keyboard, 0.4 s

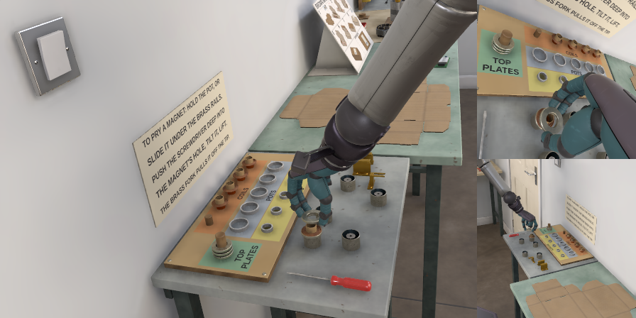R 61 485 719, 1 100 0, -59 0 81, 34, tips 15 21 124, 24 70 125, 6 70 125, -10 41 59, -21 40 54. Base. Camera 554, -7 44 89, 99 15 0

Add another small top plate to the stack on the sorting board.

> a78 w2 q15 x15 thumb 0 2 0 middle 0 -1 0 ring 0 1 -1 little 0 1 -1
